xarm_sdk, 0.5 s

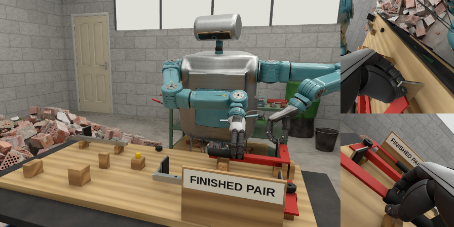R 538 154 894, 28 4 -96, 96 -1 28, 23, tips 15 28 124, 21 66 125, 4 66 124. L 364 286 904, 29 3 -96, 0 100 3, 5, tips 15 -38 124, 21 -57 125, 4 -57 125. Base. Camera 1411 221 1222, -92 -33 -22, -34 94 0
right.set_servo_cartesian([538.0, 154.3, 893.8, 163.5, -2.4, 90.1])
right.set_gripper_position(203)
right.move_thumb(15.3, 28.0, 123.8)
right.move_index(21.5, 65.5, 125.4)
right.move_middle(4.0, 66.4, 124.3)
left.set_servo_cartesian([363.8, 285.6, 904.4, 178.2, 16.7, 179.8])
left.set_gripper_position(40)
left.move_thumb(15.0, -37.5, 123.8)
left.move_index(20.9, -56.8, 125.0)
left.move_middle(4.4, -57.4, 125.1)
base.move(0.0, 0.0, 0.0)

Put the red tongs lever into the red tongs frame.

right.set_servo_cartesian([538.7, 154.7, 883.0, 163.0, -2.7, 90.6])
right.set_gripper_position(72)
right.move_thumb(16.4, 39.3, 120.8)
right.move_index(21.0, 57.4, 123.2)
right.move_middle(4.1, 62.9, 122.9)
left.set_servo_cartesian([363.8, 285.2, 891.7, 177.5, 16.8, 180.0])
left.set_gripper_position(0)
left.move_thumb(16.2, -48.8, 119.8)
left.move_index(20.4, -49.2, 122.2)
left.move_middle(4.6, -54.2, 123.0)
base.move(0.0, 0.1, 0.0)
